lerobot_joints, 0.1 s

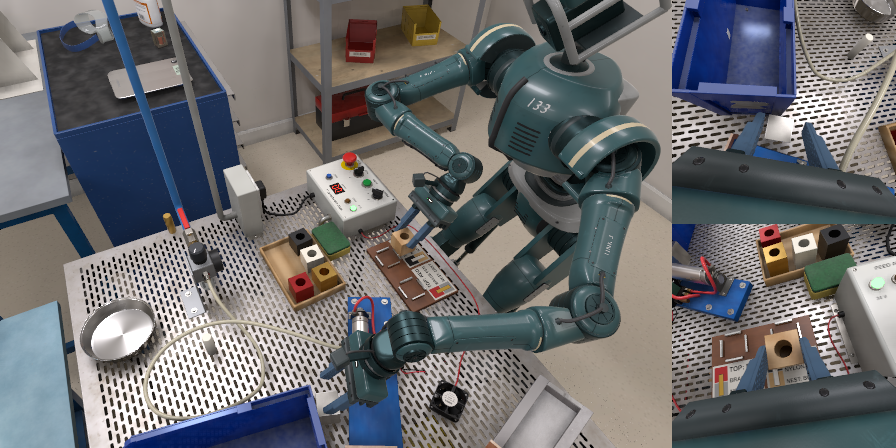R joints 76 2 -97 113 -144 96 98, 388 90 78, 63 12 -77, 20 -98 1, 43. L joints 63 51 -54 66 -111 59 0, 662 413 94, 59 -9 -80, -16 -99 0, 53. Torso joints 329. Base. Camera 747 745 892, -19 -66 -73, -96 27 1
{"right_j1.pos": 76.5, "right_j2.pos": 2.3, "right_j3.pos": -96.8, "right_j4.pos": 113.2, "right_j5.pos": -144.4, "right_j6.pos": 95.8, "right_j7.pos": 98.5, "right_grip.pos": 39, "left_j1.pos": 63.0, "left_j2.pos": 50.8, "left_j3.pos": -54.3, "left_j4.pos": 65.8, "left_j5.pos": -111.0, "left_j6.pos": 58.9, "left_j7.pos": -0.5, "left_grip.pos": 48, "t1.pos": 329.3, "forward.pos": 0.0, "left.pos": 0.0, "turn_left.pos": 0.0}

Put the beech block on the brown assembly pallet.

{"right_j1.pos": 76.9, "right_j2.pos": 3.0, "right_j3.pos": -96.4, "right_j4.pos": 110.5, "right_j5.pos": -144.2, "right_j6.pos": 92.9, "right_j7.pos": 95.9, "right_grip.pos": 30, "left_j1.pos": 61.2, "left_j2.pos": 49.9, "left_j3.pos": -54.6, "left_j4.pos": 64.0, "left_j5.pos": -111.5, "left_j6.pos": 56.2, "left_j7.pos": -0.8, "left_grip.pos": 48, "t1.pos": 329.3, "forward.pos": 0.0, "left.pos": 0.0, "turn_left.pos": 0.0}
